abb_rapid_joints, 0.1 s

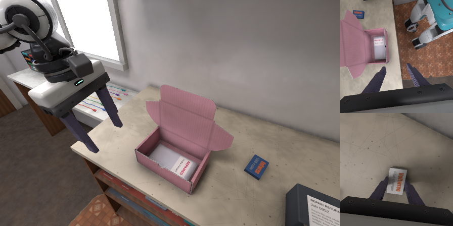R joints 86 49 -125 22 -56 75 -30, 503 -630 14, -1 0 -100, -1 -100 0, 55. L joints 111 65 -93 120 -71 90 -49, 382 238 224, 5 -17 -98, -96 25 -9, 75. Torso joints 348. Base. Camera 152 20 526, 74 18 -65, 23 -97 0
T_ROB_R: MoveAbsJ [85.6,48.9,-124.6,21.8,-55.6,74.6,-30.3], vmax, fine, tool0;
T_ROB_R: g_MoveTo 55.1;
T_ROB_L: MoveAbsJ [111.3,65.3,-93.2,120.0,-70.9,89.9,-49.0], vmax, fine, tool0;
T_ROB_L: g_MoveTo 74.7;
Set_torso [347.7];
Set_base [0.0,0.0,0.0];

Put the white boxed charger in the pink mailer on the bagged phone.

T_ROB_R: MoveAbsJ [92.6,51.8,-126.2,28.0,-58.9,76.7,-27.4], vmax, fine, tool0;
T_ROB_R: g_MoveTo 41.7;
T_ROB_L: MoveAbsJ [111.3,65.4,-93.2,120.1,-70.9,89.9,-49.0], vmax, fine, tool0;
